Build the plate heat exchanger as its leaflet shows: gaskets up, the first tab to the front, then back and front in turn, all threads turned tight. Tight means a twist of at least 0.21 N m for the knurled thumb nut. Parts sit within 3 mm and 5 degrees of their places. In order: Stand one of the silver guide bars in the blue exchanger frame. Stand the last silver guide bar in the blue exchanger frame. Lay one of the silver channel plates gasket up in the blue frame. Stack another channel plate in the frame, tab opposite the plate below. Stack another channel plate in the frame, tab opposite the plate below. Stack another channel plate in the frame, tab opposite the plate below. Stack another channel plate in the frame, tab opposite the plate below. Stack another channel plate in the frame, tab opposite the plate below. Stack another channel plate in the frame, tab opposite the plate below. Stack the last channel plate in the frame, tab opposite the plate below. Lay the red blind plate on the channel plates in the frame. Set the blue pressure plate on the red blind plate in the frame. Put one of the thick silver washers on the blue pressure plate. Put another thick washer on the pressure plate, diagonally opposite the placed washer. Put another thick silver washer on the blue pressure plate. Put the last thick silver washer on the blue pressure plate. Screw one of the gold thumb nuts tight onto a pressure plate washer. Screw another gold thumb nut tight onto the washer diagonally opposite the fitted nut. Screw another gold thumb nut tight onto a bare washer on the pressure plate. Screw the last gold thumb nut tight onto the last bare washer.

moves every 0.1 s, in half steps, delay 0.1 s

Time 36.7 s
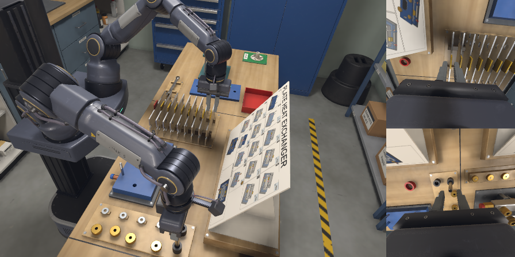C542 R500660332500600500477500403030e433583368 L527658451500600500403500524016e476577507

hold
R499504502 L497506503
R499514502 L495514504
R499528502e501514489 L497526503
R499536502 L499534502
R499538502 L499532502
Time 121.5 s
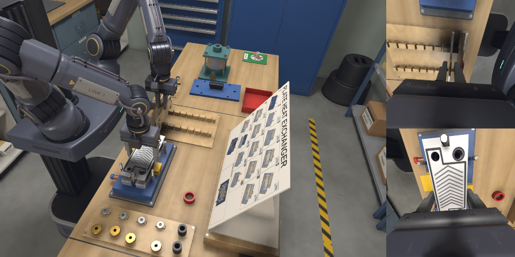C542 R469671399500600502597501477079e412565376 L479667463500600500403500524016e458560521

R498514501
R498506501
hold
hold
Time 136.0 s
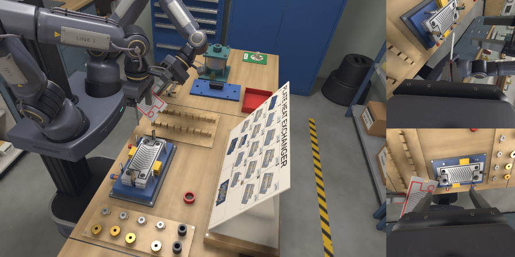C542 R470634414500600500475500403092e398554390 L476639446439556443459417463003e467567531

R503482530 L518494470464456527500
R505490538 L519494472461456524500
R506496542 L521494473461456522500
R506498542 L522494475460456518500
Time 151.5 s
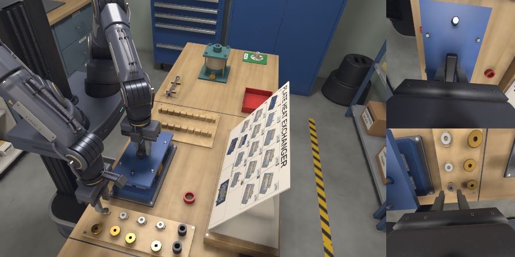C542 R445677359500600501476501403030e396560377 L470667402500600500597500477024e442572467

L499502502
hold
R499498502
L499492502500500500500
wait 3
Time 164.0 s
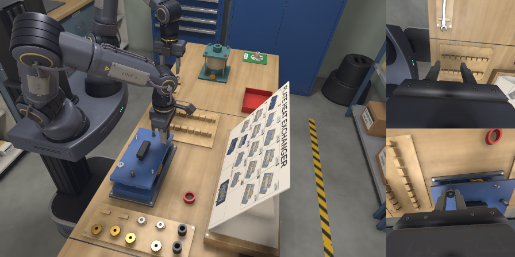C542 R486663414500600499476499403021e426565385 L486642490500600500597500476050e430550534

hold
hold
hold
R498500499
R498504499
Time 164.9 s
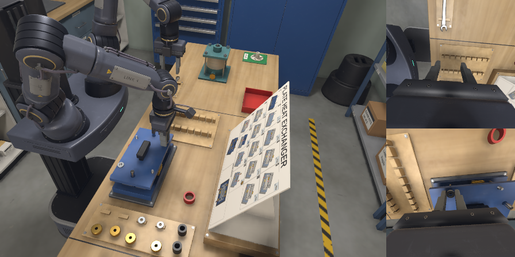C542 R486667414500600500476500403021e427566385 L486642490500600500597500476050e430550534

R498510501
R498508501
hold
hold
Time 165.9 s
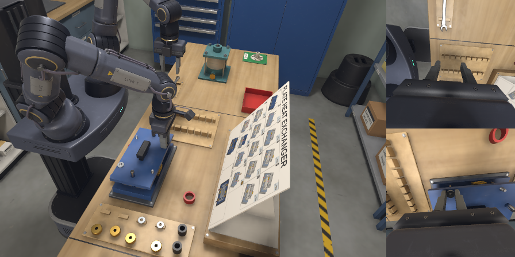C542 R486669414501600499476499403021e428566385 L486642490500600500597500476050e430550534

hold
hold
R498494501
R498480501
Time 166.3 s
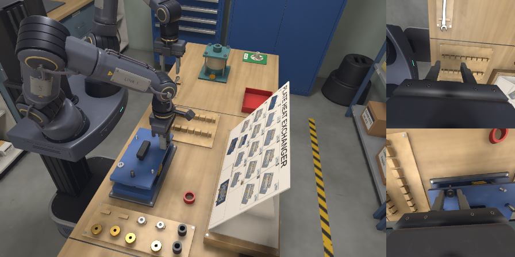C542 R486668414501600499476499403031e428566385 L486642490500600500597500476050e430550534

R499464496
R496454487
R492458465
R486472433e460494476
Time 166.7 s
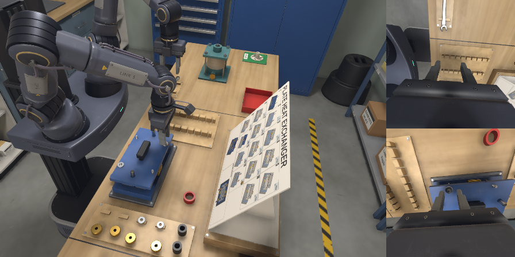C542 R486661412501600499477499403031e424564385 L486642490500600500597500476050e430550534

R481486408502500501500
R477494388
R476498382
R476500382
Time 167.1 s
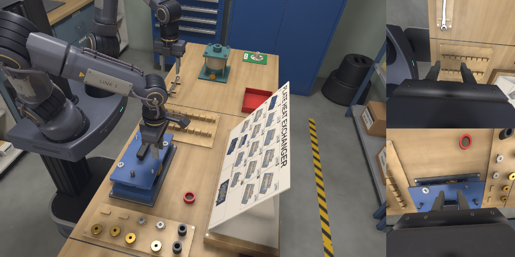C542 R482658392500600501477501403031e414563380 L486642490500600500597500476050e430550534

R476500378
R477500380
R477504388
R479516402
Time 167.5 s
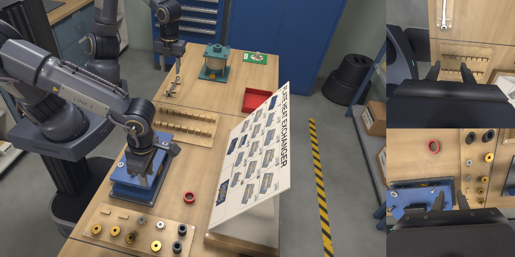C542 R476659366500600501476501403031e408563376 L486642490500600500597500477050e430550534

R484540423
R491568455e517532466
R494578481
R496564495
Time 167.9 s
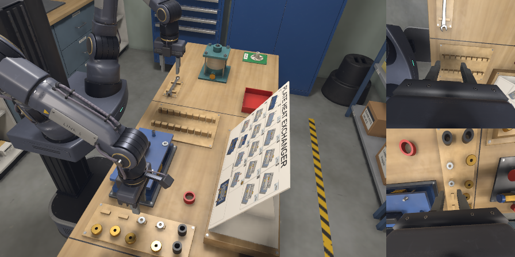C542 R473670352500600501477501403031e409568370 L486642490500600500597500477050e430550534

R498538501
R499516502
hold
hold
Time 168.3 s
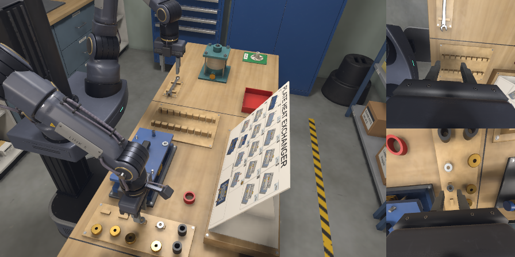C542 R473677352500600500477500403031e412572366 L486642490500600500597500476050e430550534

hold
R501508502
R501520502
R499532502
R499536502
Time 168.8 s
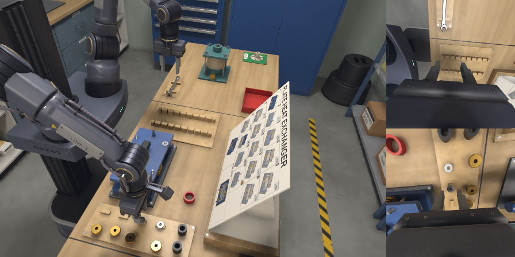C542 R474679352500600500476500403031e413573366 L486642490500600500597500476050e430550534

R499530502
R499518502
R498508501
R498502501498500501469
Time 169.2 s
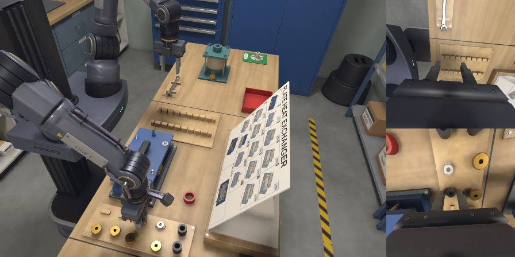C542 R474685352500600500477500403031e415575364 L486642490500600500597500476050e430550534

R498498501
hold
hold
hold
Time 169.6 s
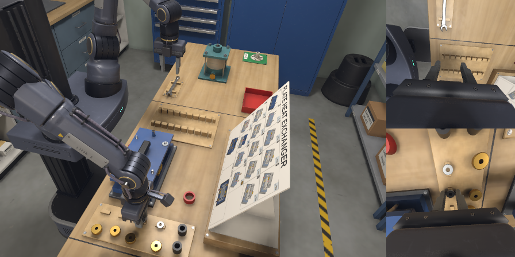C542 R473686352500600500476500403021e416576364 L486642490500600500597500476050e430550534

hold
R499494502
R499474502
R499446502
R500412500
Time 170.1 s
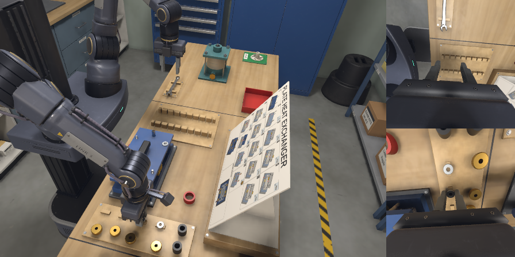C542 R473684352500600500476500403021e415575365 L486642490500600500597500476050e430550534

R497392505
R494396523
R489422547
R481452578
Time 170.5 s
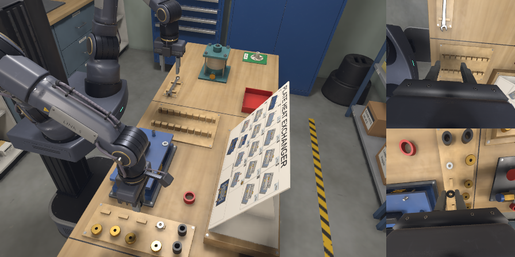C542 R473664353500600499476500403021e408566371 L486642490500600500597500476050e430550534

R476480603
R475494620
R473498621500500500500e484482523
R472498623e487486520
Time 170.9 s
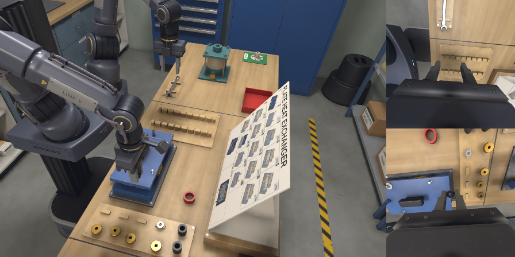C542 R469658377500600499476499403021e401559381 L486642490500600500597500477050e430550534

R473500621
R474500622
R473500621
R475502607
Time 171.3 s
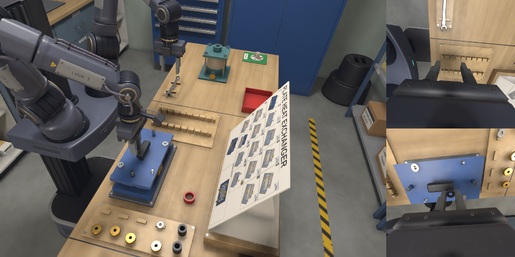C542 R464658403500600499477499403021e401556385 L486642490500600500597500476050e430550534

R479510592
R485520563
R493528533
R497524511
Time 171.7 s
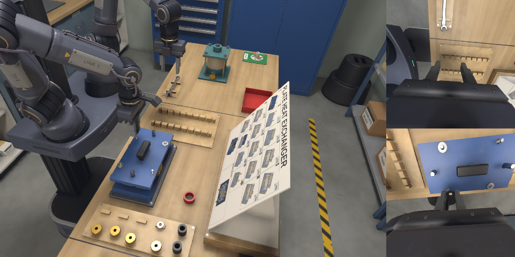C542 R460661420500600499477499403021e408557386 L486642490500600500597500476050e430550534

R499518502
R498508501
R498502501
hold
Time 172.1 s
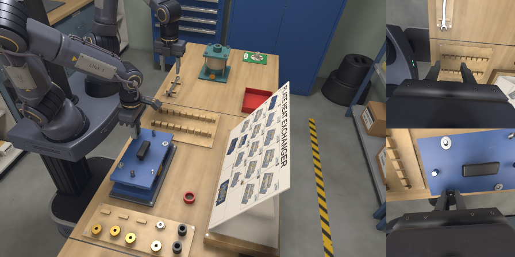C542 R460665420500600499477499403021e410558386 L486642490500600500597500476050e430550534

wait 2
R498502501
R498504501
R498508501498500501500
R498510501
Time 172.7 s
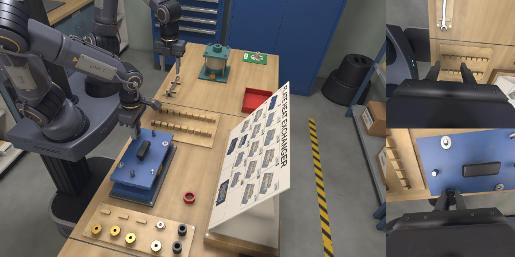C542 R460666420500600499477499403021e411558386 L486642490500600500597500476050e430550534

R498512501
R498510501
R498510501
hold
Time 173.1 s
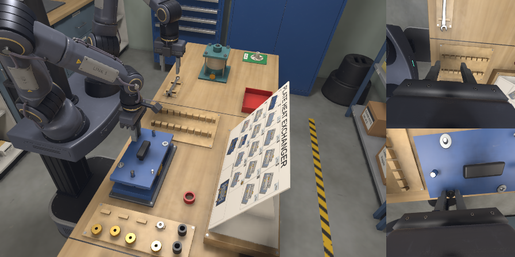C542 R460668421499600499477499403021e412559386 L486642490500600500597500476050e430550534

hold
hold
R498498501500500500510
hold
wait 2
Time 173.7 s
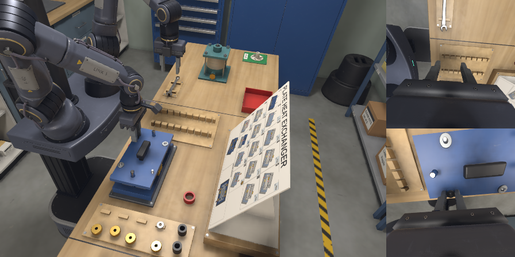C542 R460668421499600499477499403026e413559386 L486642490500600500597500476050e430550534

R498492501
R498480501
R500466494
R504454486
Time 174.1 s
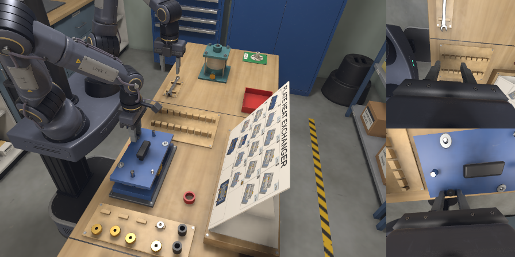C542 R460667421499600499477498403031e412558386 L486642490500600500597500476050e430550534

R513458465
R525474436502500499500
R535488408
R542494394502500499500
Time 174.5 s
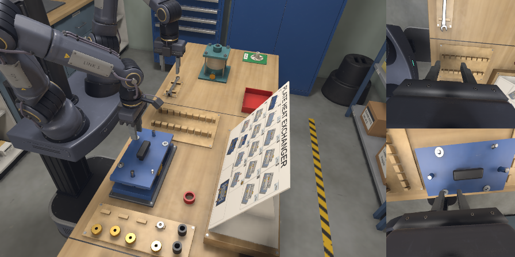C542 R463659413500600499477499403031e405557386 L486642490500600500597500476050e430550534

R544498387e507518469
R543500385
R545500384
R544498387
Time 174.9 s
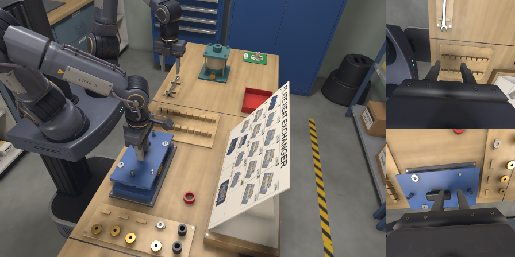C542 R473659386500600501477501403031e407561378 L486642490500600500597500477050e430550534

R543498385
R544498387
R542506394
R537520406
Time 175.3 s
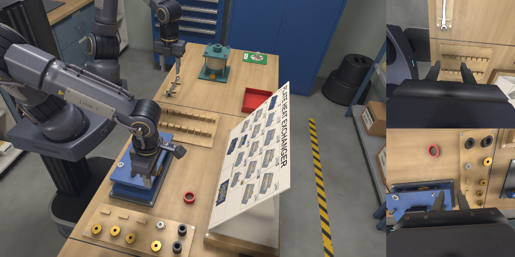C542 R481658365500600501477500403031e411566373 L486642490500600500597500476050e430550534

R526542432
R515570460
R508576485e526540474
R501562498
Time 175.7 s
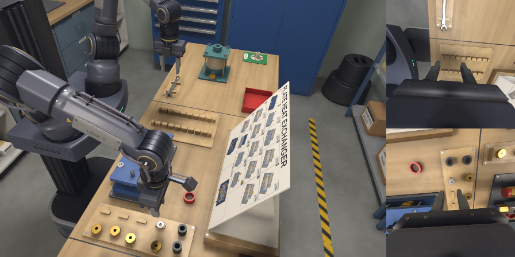C542 R487668349500600501477500403031e419575366 L486642490500600500597500476050e430550534

R498538501
R499514502
hold
hold
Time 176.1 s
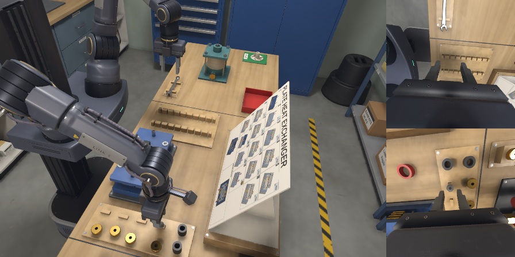C542 R487677348500600500477500403031e421579363 L486642490500600500597500476050e430550534

hold
hold
R499506502
R499518502
R501532502
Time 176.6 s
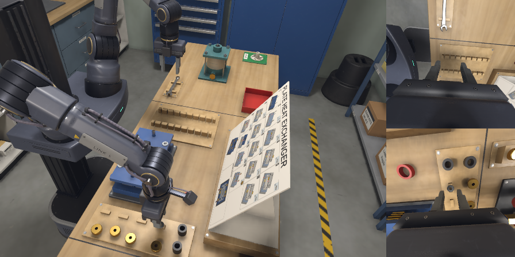C542 R488679348500600500477500403031e422580363 L486642490500600500597500476050e430550534

R500536500
R499530502
R499518502
R499508502
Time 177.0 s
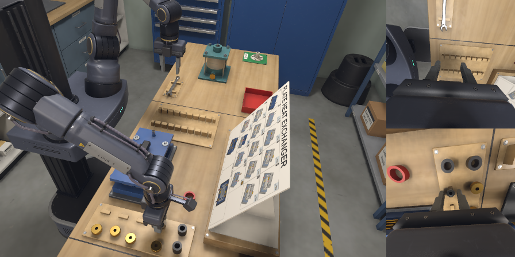C542 R488685348500600500476500403031e424583362 L486642490500600500597500476050e430550534

R498502501499500498469
R498498501
hold
hold
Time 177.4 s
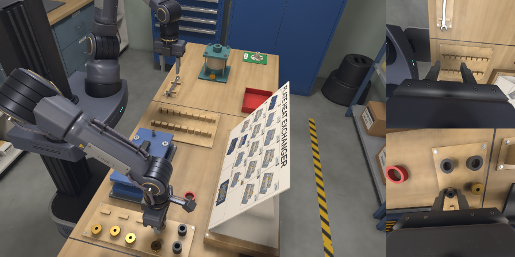C542 R488686348501600500476500403021e424583362 L486642490500600500597500476050e430550534

hold
hold
R499494502
R499478502
R499454502
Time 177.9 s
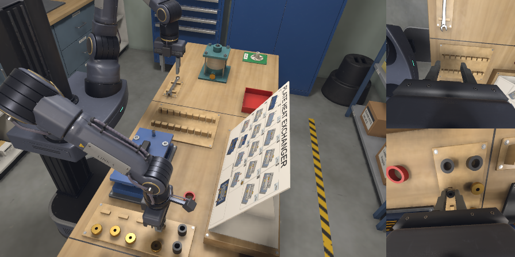C542 R488685348500600500476500403021e424583362 L486642490500600500597500476050e430550534

R498420501
R497398503
R494396516
R491416532
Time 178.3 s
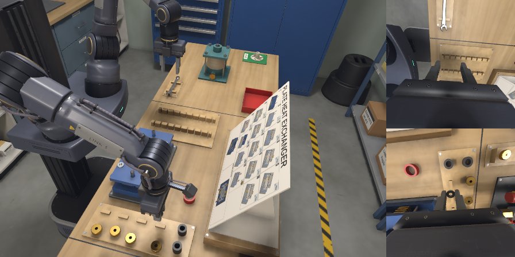C542 R487668349501600500476500403021e419576365 L486642490500600500597500476050e430550534

R483446561
R475472585
R470488603e476470526
R469496607
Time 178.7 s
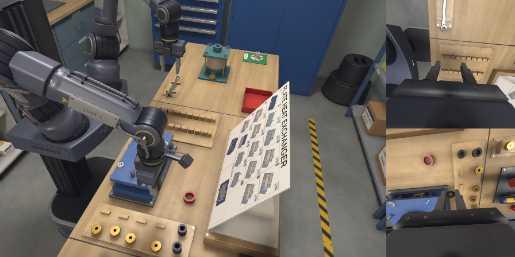C542 R484658363501600500476500403021e413568372 L486642490500600500597500476050e430550534

R472506596
R478512575
R485522548
R492526523
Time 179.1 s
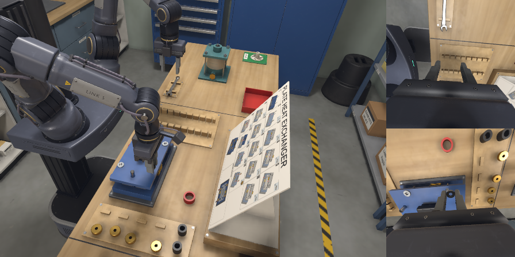C542 R479661382501600500476500403021e411563377 L486642490500600500597500476050e430550534

R496524507
R499516502
hold
R498500501
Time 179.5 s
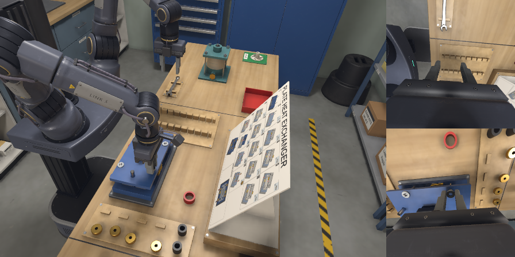C542 R479665383500600500476500403021e413564376 L486642490500600500597500476050e430550534

hold
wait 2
R500500500
R500502500
R498506501
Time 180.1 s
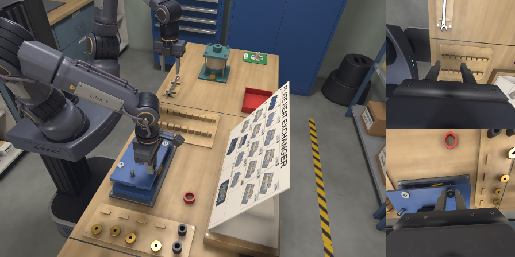C542 R479665383501600500477500403021e413564376 L486642490500600500597500476050e430550534

R498510501
R498510501
R498510501
R499510502
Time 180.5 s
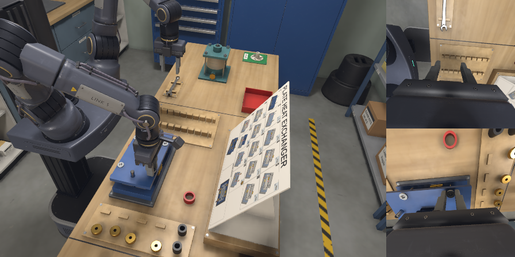C542 R479667383501600500476500403021e413565376 L486642490500600500597500476050e430550534

R499508502
hold
hold
hold
R498498501500500500510
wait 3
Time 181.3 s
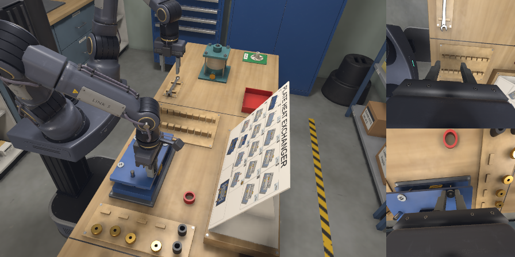C542 R479668383500600500477500403021e414565375 L486642490500600500597500476050e430550534

hold
hold
hold
hold
R498492501
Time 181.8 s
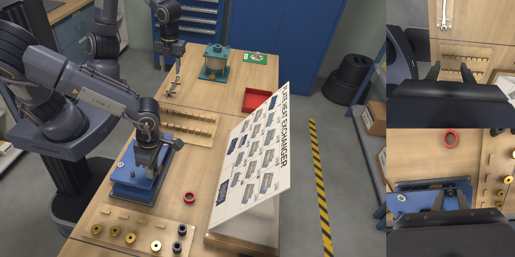C542 R479668383500600500477500403031e414565375 L486642490500600500597500476050e430550534

R498478501
R494462495
R486454489
R470460469
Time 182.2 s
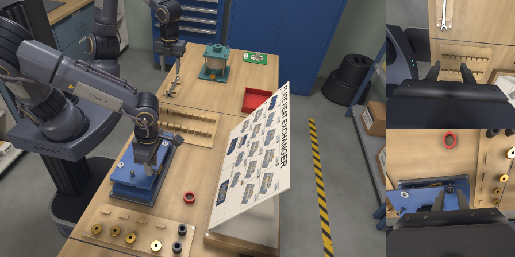C542 R478663382500600500477500403031e412564376 L486642490500600500597500476050e430550534

R450474444
R431488422501500502511
R420496411
R416498408
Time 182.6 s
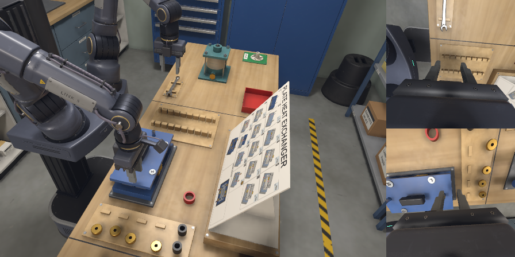C542 R464659367500600500477500403031e398559379 L486642490500600500597500476050e430550534

R416498406
R420506411
R431518422
R444542437
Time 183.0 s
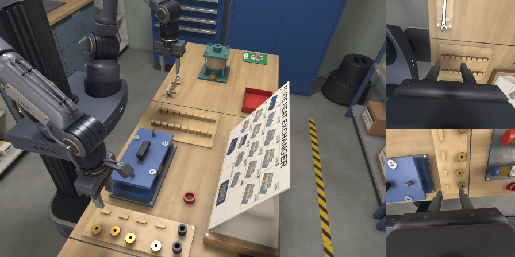C542 R449660351500600500477500403042e392557381 L486642490500600500597500477050e430550534

R466572462
R483582484e518530455
R495566497
R499538502
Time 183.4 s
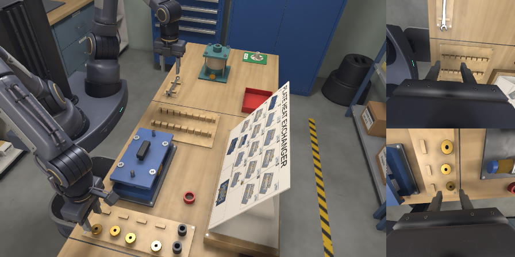C542 R443674343500600501477501403042e394561375 L486642490500600500597500477050e430550534

R499514502
R499502502
hold
hold
hold
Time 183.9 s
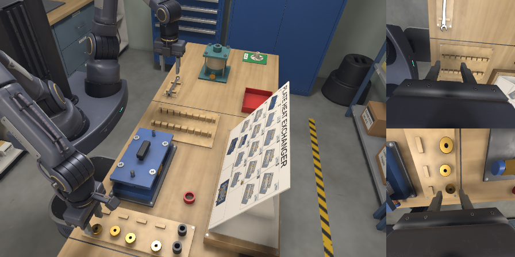C542 R443678343500600500477500403042e395564372 L486642490500600500597500476050e430550534

R498506501
R499518502
R499532502
R500536500499500498500
R500530500
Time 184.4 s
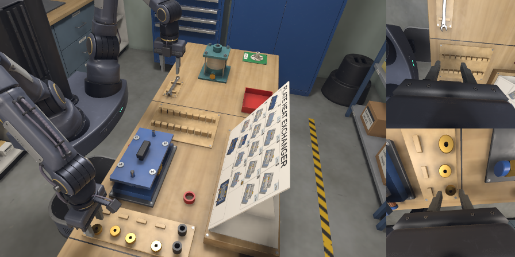C542 R443681343500600500477500403042e397565370 L486642490500600500597500476050e430550534

R498518501
R499508502
R499500502500500500460
R499498502500500500460
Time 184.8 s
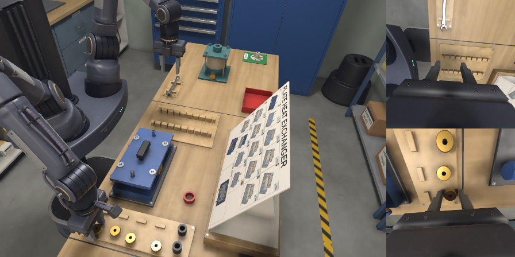C542 R443687343500600500477500403042e399568367 L486642490500600500597500476050e430550534

R498498501500500500460
hold
R498498501498500501471
hold
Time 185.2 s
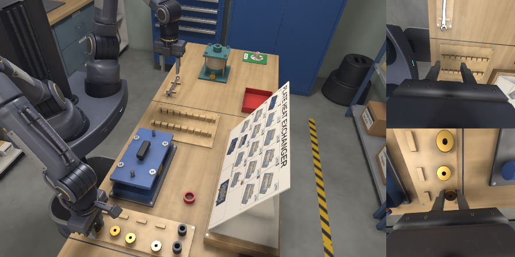C542 R443687343500600500477500403029e399568367 L486642490500600500597500476050e430550534

R501494502500500500500
R501474502
R499448502
R499414502
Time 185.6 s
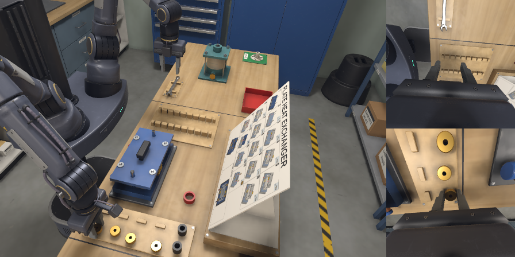C542 R443685343500600500477500403029e398567368 L486642490500600500597500476050e430550534

R499388502500496500500
R499392511500482500500
R502412520500462500500
R506446536500434500500
